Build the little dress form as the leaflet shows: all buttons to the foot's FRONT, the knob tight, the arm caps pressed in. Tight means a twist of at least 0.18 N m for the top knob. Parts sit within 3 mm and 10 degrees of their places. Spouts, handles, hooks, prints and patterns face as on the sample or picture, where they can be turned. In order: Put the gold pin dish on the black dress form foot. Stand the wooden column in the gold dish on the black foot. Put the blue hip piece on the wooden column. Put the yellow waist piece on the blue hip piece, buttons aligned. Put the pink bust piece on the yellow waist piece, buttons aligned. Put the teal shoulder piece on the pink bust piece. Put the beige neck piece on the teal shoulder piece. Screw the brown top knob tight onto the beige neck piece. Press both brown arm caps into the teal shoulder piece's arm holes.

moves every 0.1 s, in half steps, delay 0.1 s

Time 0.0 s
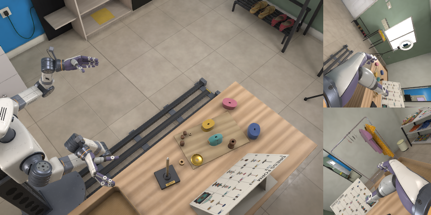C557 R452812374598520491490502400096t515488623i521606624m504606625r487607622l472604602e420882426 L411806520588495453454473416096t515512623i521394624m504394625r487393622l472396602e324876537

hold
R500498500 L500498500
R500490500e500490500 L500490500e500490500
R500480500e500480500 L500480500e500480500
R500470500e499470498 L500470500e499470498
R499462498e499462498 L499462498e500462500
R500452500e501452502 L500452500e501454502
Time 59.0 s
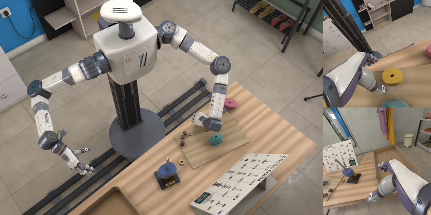C557 R417845401574564522529500404096t515488623i521606624m504606625r487607622l472604602e345821490 L572892479525595518562499422088t515505624i521402626m504401625r488401622l472401605e587809516

L524508511506528494500
L513504506502516496500
hold
L500500500
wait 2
L502520503501500502500
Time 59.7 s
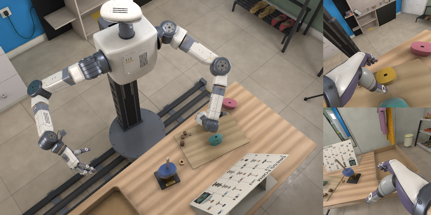C557 R417845401574564522529500404096t515488623i521606624m504606625r487607622l472604602e345821490 L575893480530594517552499414088t515505624i521402626m504401625r488401622l472401605e586809515

L505540504
L506552506
L508552505
L508542505
L505532504
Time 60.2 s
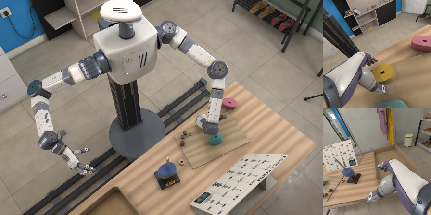C557 R417845401574564522529500404096t515488623i521606624m504606625r487607622l472604602e345821490 L577905481529594518552500414088t515505624i521402626m504401625r488401622l472401605e583815514

L501516502
hold
hold
Lt500493500i500505500m500506500r500506500l500502501
Lt500487500i500511500m500512500r500512500l500507503
Lt500487500i500511500m500512500r500512500l500507503
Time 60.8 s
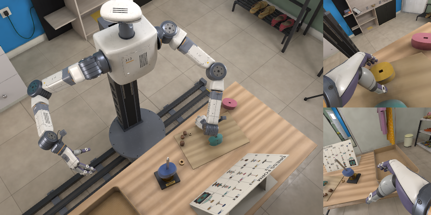C557 R417845401574564522529500404096t515488623i521606624m504606625r487607622l472604602e345821490 L577907482529594518552500414080t515501624i521406626m504405625r488405622l472402606e582817514

Lt500488500i500510500m500512500r500512500l500508503
Lt500488500i500511500m500512500r500512500l500515501
Lt500489500i500511500m500512500r500512500
Lt500501500i500500499m500503500r500504500l500507499
Lt501488498i500504499m500500499
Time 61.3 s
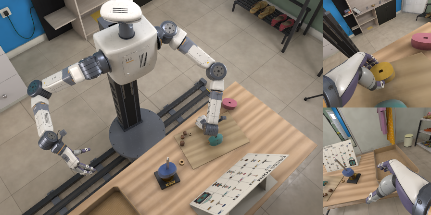C557 R417845401574564522529500404096t515488623i521606624m504606625r487607622l472604602e345821490 L577907482529594518552500414052t515488625i521420626m504422626r488425622l472422609e582817514

Lt501475496i499510499m500502499
Lt502468493i499515498m500506498
Lt502472494i499517498m500509498
Lt503471493i500521497m500513498r500503500l500503500
hold
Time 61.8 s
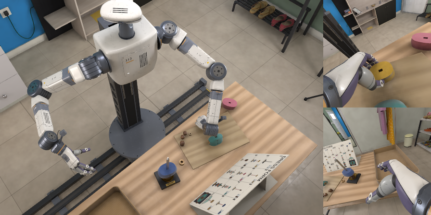C557 R417845401574564522529500404096t515488623i521606624m504606625r487607622l472604602e345821490 L577907482529594518552500414050t515483624i521418625m504420625r488424622l472422609e582817514

hold
L500482500t502470492e509484499
L499462498
L491442496500492500500
L480436494500482500500
